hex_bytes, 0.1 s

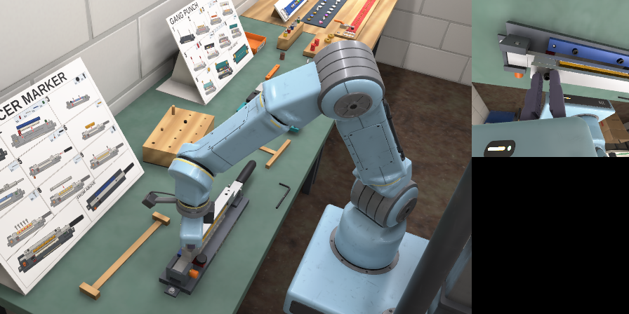R -27 770 689, 0 100 0, -1 0 100, 12. Base. Camera 1717, 5 62 78, 100 -9 0

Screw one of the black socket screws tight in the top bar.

800800800800800800AD6800800800
